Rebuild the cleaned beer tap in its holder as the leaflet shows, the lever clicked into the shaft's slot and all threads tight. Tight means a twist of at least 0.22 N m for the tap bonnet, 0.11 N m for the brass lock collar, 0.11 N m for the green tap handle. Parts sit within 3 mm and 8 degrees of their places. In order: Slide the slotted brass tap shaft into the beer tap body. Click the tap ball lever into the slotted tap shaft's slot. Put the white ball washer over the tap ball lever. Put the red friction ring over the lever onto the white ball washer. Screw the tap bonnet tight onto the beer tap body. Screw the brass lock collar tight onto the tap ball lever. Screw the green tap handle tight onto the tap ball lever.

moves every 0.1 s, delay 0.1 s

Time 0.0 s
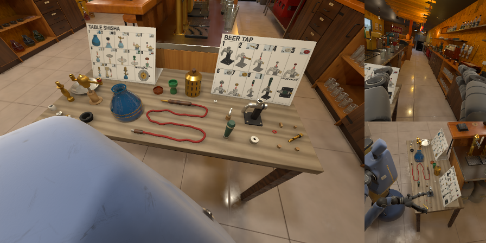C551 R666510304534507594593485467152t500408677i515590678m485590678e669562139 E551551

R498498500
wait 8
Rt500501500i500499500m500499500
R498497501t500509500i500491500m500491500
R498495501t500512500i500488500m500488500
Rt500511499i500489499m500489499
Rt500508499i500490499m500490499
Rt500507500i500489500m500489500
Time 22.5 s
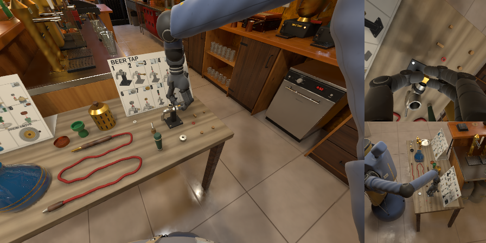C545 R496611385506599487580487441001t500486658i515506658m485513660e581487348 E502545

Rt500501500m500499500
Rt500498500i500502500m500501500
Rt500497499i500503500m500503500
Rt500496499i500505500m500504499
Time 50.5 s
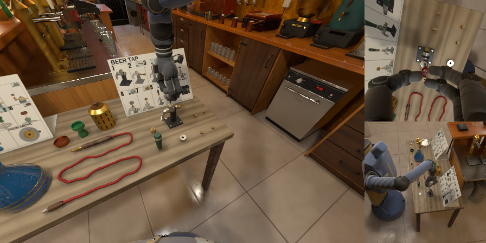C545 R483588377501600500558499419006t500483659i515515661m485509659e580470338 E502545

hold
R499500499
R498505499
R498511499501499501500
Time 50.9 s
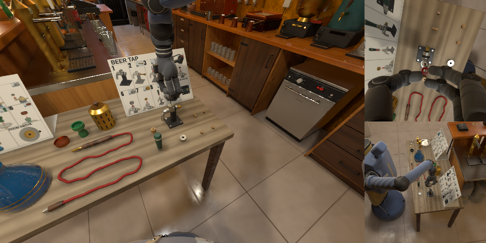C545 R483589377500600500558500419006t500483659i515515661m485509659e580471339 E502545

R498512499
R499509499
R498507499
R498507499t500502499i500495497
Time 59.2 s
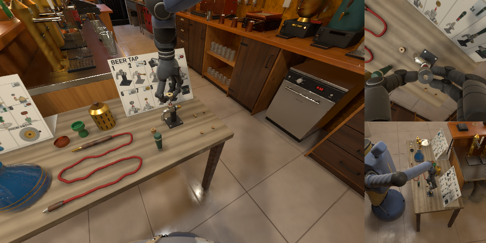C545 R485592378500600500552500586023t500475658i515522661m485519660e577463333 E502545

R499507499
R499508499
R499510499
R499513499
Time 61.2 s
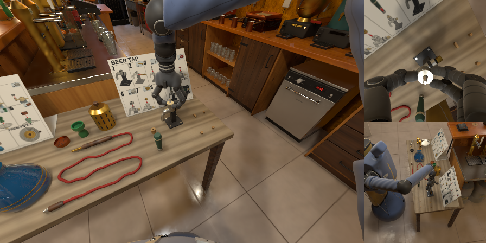C545 R484602378501600500592499461023t500475659i515521660m485519660e581481345 E502545

R499500500500551500500
R499500500501551500500
R499500500501552500500e505516507
R499500500500552500500
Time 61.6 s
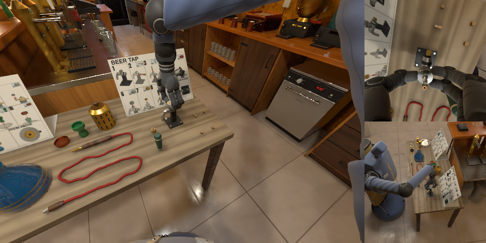C545 R484602378500600500542500409024t500475659i515521660m485519660e583486348 E502545

R499500500500551500500
R500500500500551500500e505515507
R500500500501552500500
R500500499501552500500
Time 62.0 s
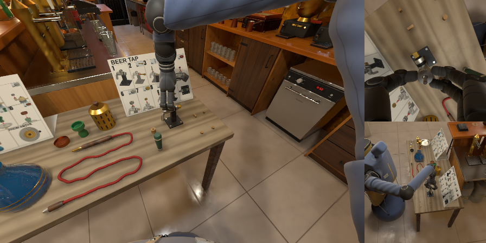C545 R484602379500600500471500404023t500474659i515521660m485519660e585492350 E502545

R500500499500552500500e504515506
R500500499500551500500
R500500499500549500500e502505502
R500500498500547500500e500494497
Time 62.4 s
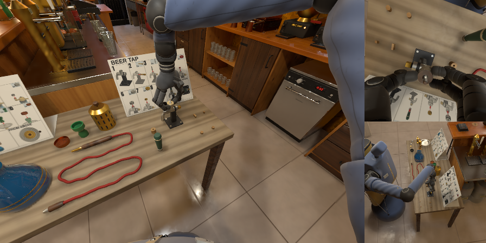C545 R484602379500600499415499448024t500474659i515521660m485519660e587496351 E502545

R500500498500548500500
R500500498500550500500e502507502
R500500498500550500500
R500500497500549500500e500498499
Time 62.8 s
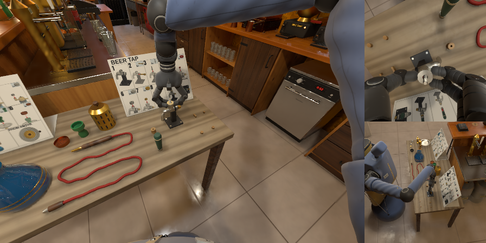C545 R485602379499600500401499515023t500474659i515521660m485519660e587496351 E502545

R500500497500548500500e499494498
R499500497500549500500
R499500497500549500500e500504502
R499500497500543500500e495486494
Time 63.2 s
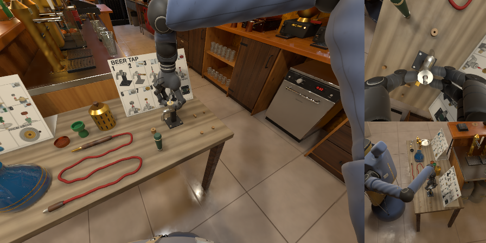C545 R485602379499600500434499575023t500475659i515521660m485519660e587496351 E502545

R499501497500533499500t500504498i500494497m500496498e492474489
R499500497500520500500t500501500i500498500m500499500
R499500497500509500500t500499500i500501500m500501500
R499501498500503500500t500497500i500502500m500502500
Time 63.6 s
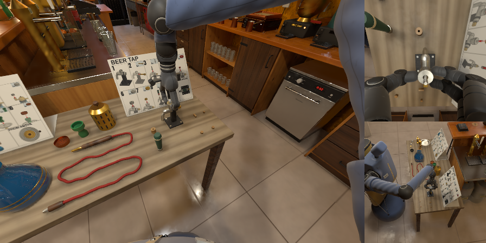C545 R485602379499600500462500592025t500474659i515522660m485520660e586489348 E502545

Rt500496500i500504500m500503500
Rt500495500i500505500m500506500
Rt500498500m500507500
R499498499m500505500
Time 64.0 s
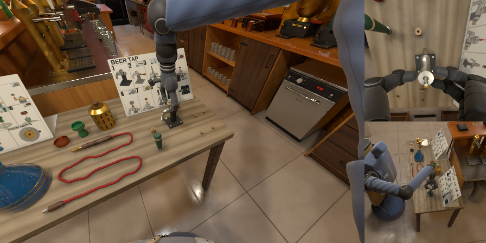C545 R485603378499600500462500593035t500470659i515527660m485526660e585489348 E502545

R499498499500496500500t500501500m500502500e499497499
R499498499500485500500e498494498
R498498499500472500500
R498498499500460500500
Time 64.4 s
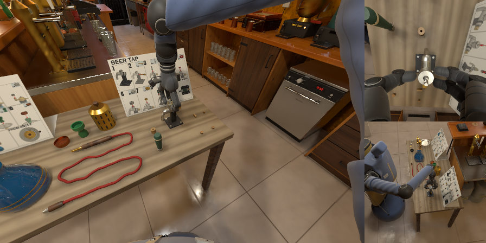C545 R484603378499600500444500583035t500470659i515528660m485528660e585487347 E502545

R499499499500453500500e495489495
R500499499500450500500
R499498499500449500500e493486493
R499499499500449499500
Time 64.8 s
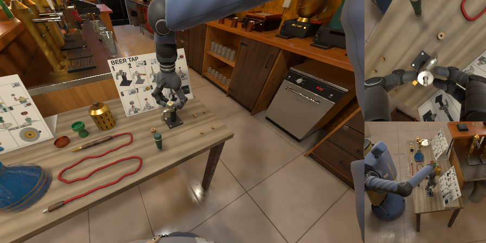C545 R485603378499600500404499527035t500470659i515528660m485528660e583481345 E502545

R499499500500449500500e492487493
R499499499500449500500
R500499500500449500500
R499498499500450500500e491486493
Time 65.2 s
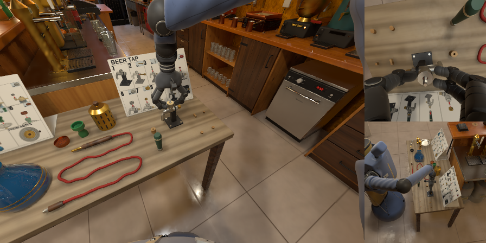C545 R484602378500600500411500455035t500470659i515528660m485528660e579475342 E502545

R499499499500449500500
R499498499500449500500e490485492
R500500499500449500500
R500498500500449500500e489485491
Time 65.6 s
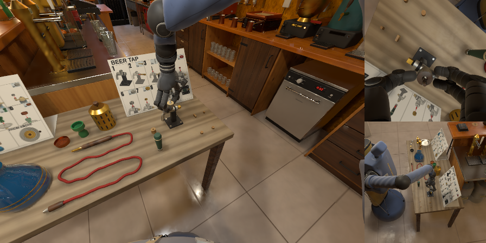C545 R485603378500600499464500407035t500470659i515528660m485528660e575469338 E502545

R499499499500449500500
R499498499500449500500e487486490
R499499499500450500500
R499498499500449500500e487486490
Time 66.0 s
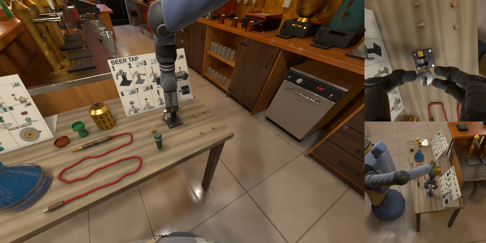C545 R485602379500600500536499407035t500470659i515528660m485528660e570462334 E502545

R499499499500448500500
R499499499500447500500e486486489
R500499499500447500500
R500499499500446500500e485486488
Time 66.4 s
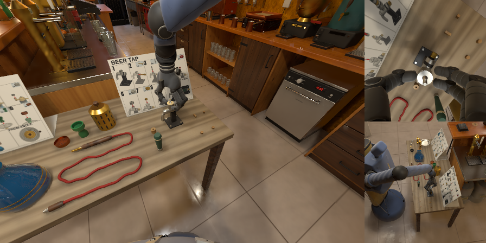C545 R484602378501600500591499458035t500470659i515528660m485528660e564455329 E502545

R500499499500446500500
R499498499500446500500
R499499499500447500500e483488488
R500499500500447500500
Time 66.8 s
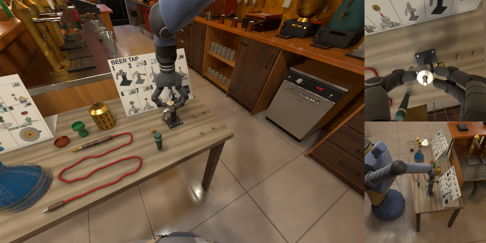C545 R485603378500600501594499534035t500470659i515528660m485528660e557450323 E502545

R499499499500447500500
R499498499500451500500t500506500i500495500m500495500e491495494
R499499499499459500500e507505506
R499499499499471500500i500495500m500495500e518513515
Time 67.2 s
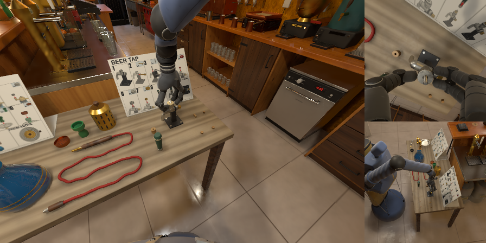C545 R485602379500600501550500586029t500474659i515525660m485525660e555447321 E502545

R500499500500484500500t500498499i500495500m500495500e517513514
R500499500500493500500i500500499m500495500
Ri500501500m500495500
Rm500495500
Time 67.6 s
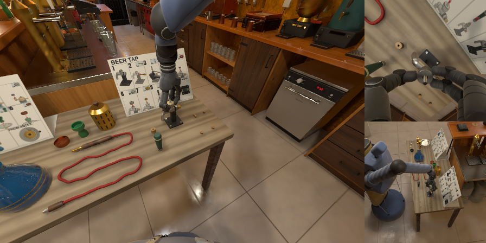C545 R485602378500600500536500593028t500472659i515523660m485520660e559450323 E502545

Rt500503500i500499500m500499500
Rt500505499i500497499m500498498
R499499499501506500500t500507497i500495498m500496497e505506506
R498499499501518500500i500495498e519518517
R499499499500531500500t500505498
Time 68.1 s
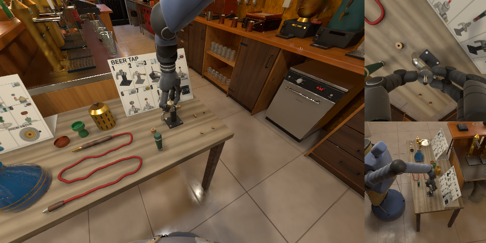C545 R485603379500600501542499591025t500474658i515522660m485519660e562453326 E502545

R499499500500542500500t500506498i500494498m500494498
R498499500500549500500t500507497m500494498
R498499499500552500500t500508497
R499499500500553500500i500494498
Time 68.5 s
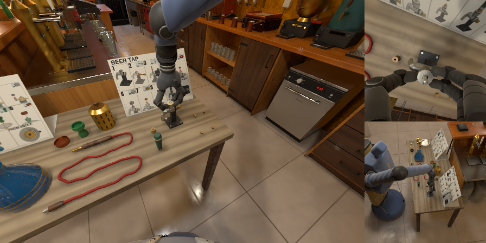C545 R485603378499600500586500550024t500474658i515522660m485519660e570460332 E502545

R499499500500553499500
R499499500500552499500e508516512
R499499500500552499500
R500499500500553500500
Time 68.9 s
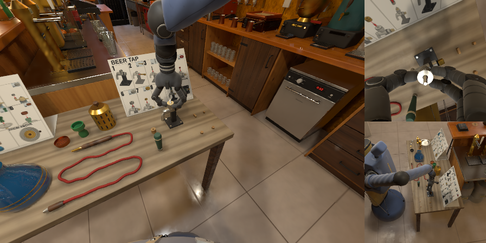C545 R484603378500600500597500478023t500474659i515522660m485518660e574466337 E502545

R500499500500553500500e510517511
R500499500500552500500
R500499500500552499500
R501499500500552499500e508517510
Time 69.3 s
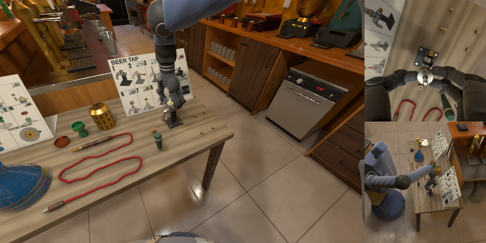C545 R484603378500600500556500417023t500474659i515521660m485518660e578473341 E502545

R501500499501552500500
R501499499501552500500e508516508
R501499499500550500500e506514507
R501499498500548500500e503507504
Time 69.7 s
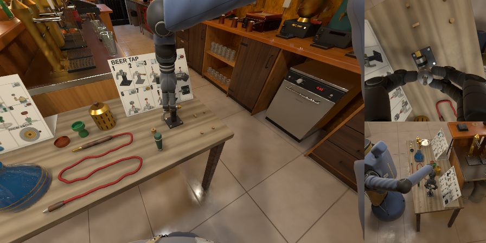C545 R484603379500600500485500401023t500474659i515521660m485518660e581479344 E502545

R501499498500547500500
R501499498500549500500e506513506
R501500498500551500500
R500499497500552500500e506516507
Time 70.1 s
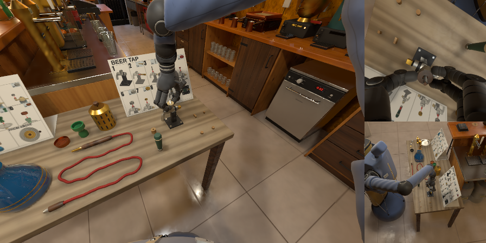C545 R484603379500600500425500434023t500474659i515521660m485519660e583483346 E502545

R500499497500552500500
R500499497500552500500e506515507
R499499497500552500500
R499499497501551500500
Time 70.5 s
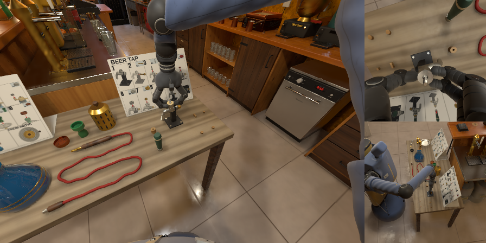C545 R485603379499600499400499503023t500474659i515522660m485519660e585489348 E502545

R499499497501550500500e504514506
R498499497500550500500
R498499497500549500500e502512505
R498499497500545500500e498499500
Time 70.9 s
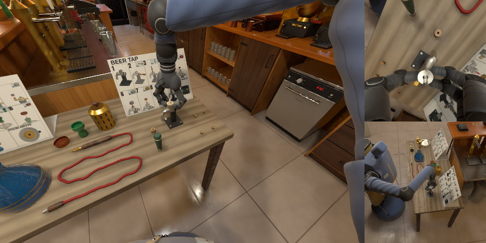C545 R485603379499600500427500568023t500475659i515522660m485519660e587494350 E502545

R498499497500538500500m500495498e494483493
R497499497500527500500t500503499i500497499m500498500
R497499498500515500500t500499500i500500501m500500501e497495498
R498499498500506500500t500498500i500501500m500501500
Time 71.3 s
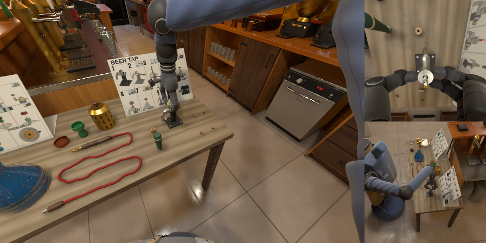C545 R485603379499600500467500594024t500474659i515522660m485519661e586490349 E502545

Rt500497500i500503500m500503500
Rt500496500i500504499m500504499
Ri500505499m500507499
Rt500499500i500503500m500507499
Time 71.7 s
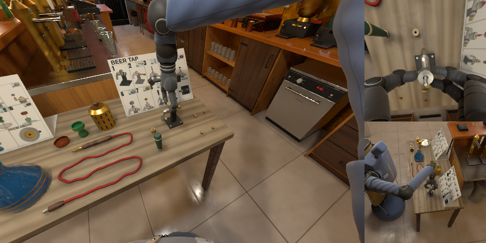C545 R485603378499600500470500595032t500470659i515525660m485523660e585489349 E502545

Rt500501500
R499499499500492500500m500502500
R499499499500479500500m500499500
R499498499500466499500
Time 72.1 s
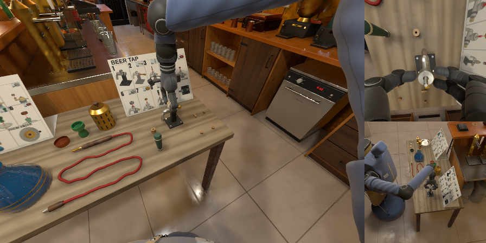C545 R484603378499600500462500593035t500471659i515528660m485529660e585489348 E502545

R499498499500456499500e495489495
R499498499500450500500
R500499499500449500500e496487494
R499499500500448500500
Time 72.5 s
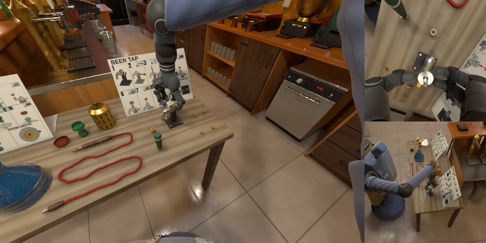C545 R485603378499600500414500551035t500471659i515528660m485527660e583483346 E502545

R499499500500448500500e493486494
R499499499500448500500
R499498499500449500500e493485492
R499499499500449500500
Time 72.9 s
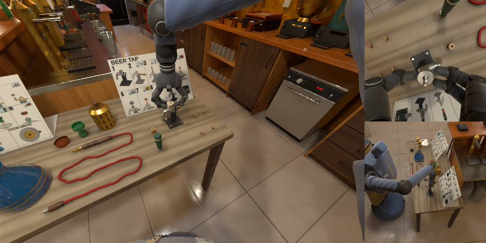C545 R484603378500600500402500479035t500471659i515528660m485527660e580477343 E502545

R500498499500449500500e492486492
R500499499500449500500
R499499499500448500500e490485492
R499499499500448500500
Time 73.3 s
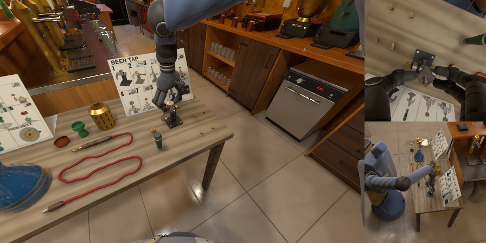C545 R485603378500600499442499418035t500471659i515528660m485527660e576470339 E502545

R499498499500449500500
R499499499500449500500e488486491
R499499500500449500500
R499498499500448500500
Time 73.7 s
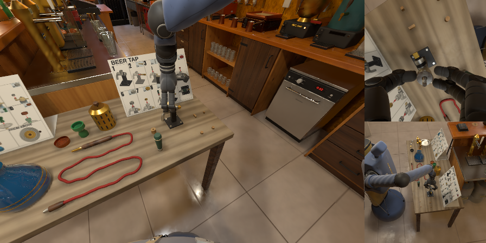C545 R484603378500600499513499401035t500471659i515528660m485527660e571464335 E502545

R500499499500448500500e488486489
R500499499500448500500
R499498499500449500500
R499498499500449500500e486487490
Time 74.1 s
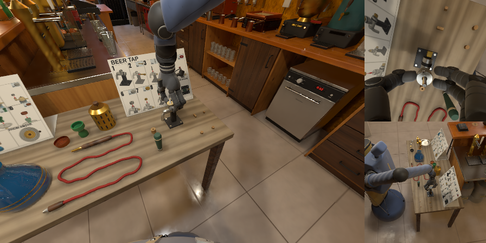C545 R485603378501600500577499437035t500471659i515528660m485527660e566458330 E502545

R500499499500448500500
R499499499500448500500e484487489
R500499499500448500500
R500499499500449500500e484488489
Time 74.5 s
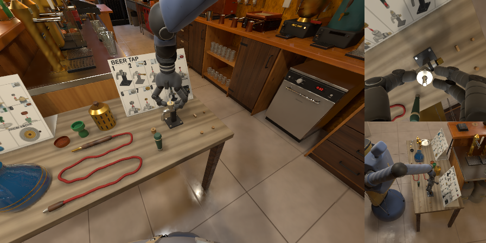C545 R485603379501600500600499506035t500471659i515528660m485527660e560451325 E502545

R500499499500448500500
R499498499500447500500
R499499499500451500500t500505500i500495500m500495501e490495494
R499498500500459500500e507506506
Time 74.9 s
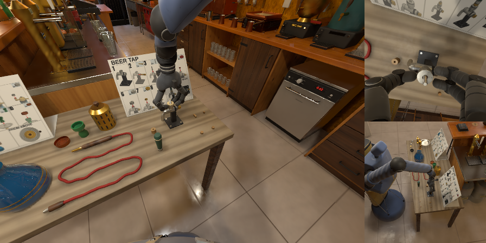C545 R485603378500600501568499573034t500471659i515528660m485527660e554447320 E502545

R499499500499470500500i500495500m500495500e517513513
R500499500499483500500t500498500i500495500m500494500
R500499500500493500500t500498499i500495499m500494499
R499499499i500500499m500495500
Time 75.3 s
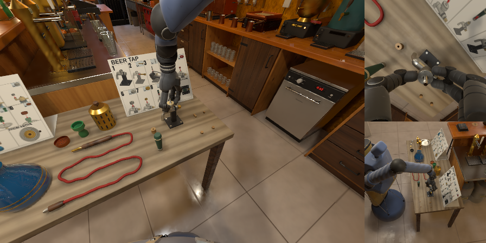C545 R484603378500600500537500593027t500472659i515522661m485521660e557449323 E502545

Ri500501500m500498500
Rt500504499i500497499m500499499
Rt500507498i500494498m500496498
R499499499500506500500t500506498m500497498e510509510
R499499499500518500500m500496498e520518518
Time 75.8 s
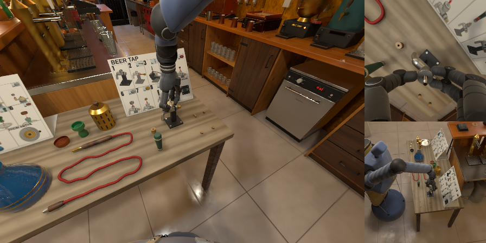C545 R485603379500600500537500593024t500473659i515521660m485519660e559450324 E502545

R499500499500531500500t500505498
R499500499501542500500i500494498m500495498
R498499499501549499500t500507497m500495498
R499499499500552500500
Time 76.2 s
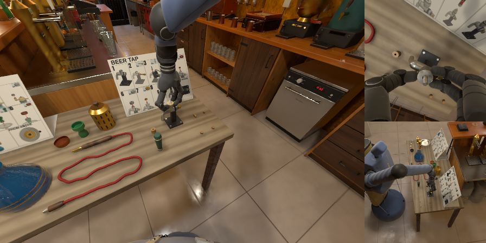C545 R485603378500600501576500565023t500474659i515521660m485518660e566457330 E502545

R499499499500552500500i500494497
R499499500500552500500e511516512
R499499500500552500500
R499499500500552500500
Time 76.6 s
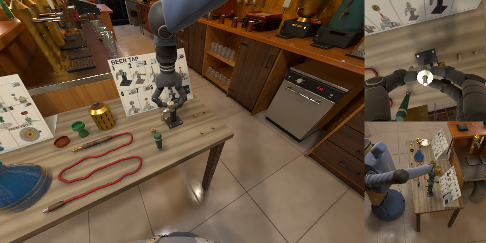C545 R484603378500600500600500495023t500474658i515520660m485518660e572464335 E502545

R500499500500551500500e509517512
R500500500500552499500
R500499499500552499500
R500499499500552500500e509517510
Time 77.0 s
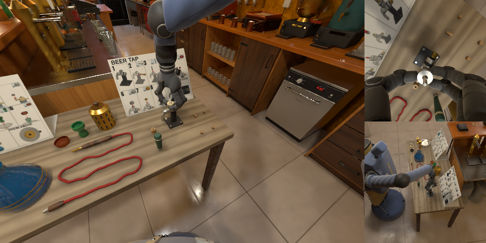C545 R484603378500600500570500429023t500474658i515520660m485518660e576471339 E502545

R500499500501552500500
R500499499501552500500
R500499499500552500500e508518510
R500499499500550500500
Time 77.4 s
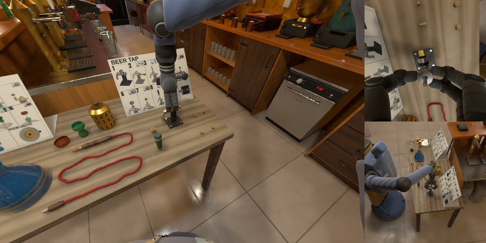C545 R484603378500600500503500400023t500474659i515520660m485518660e580477343 E502545

R500499499500547500500e504510506
R500499499500546500500e503506503
R500499498500548500500
R500499498500551500500e506515507
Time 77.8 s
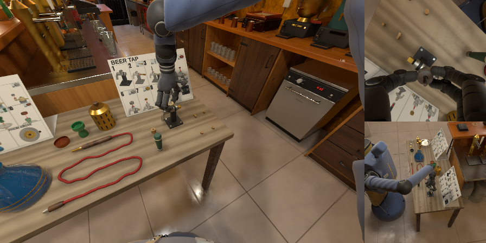C545 R484603379500600500438500421023t500474658i515520660m485518660e582481345 E502545

R500499498500552500500
R500499498500551500500e506515507
R499499498500551500500
R499499498500551500500e505515507
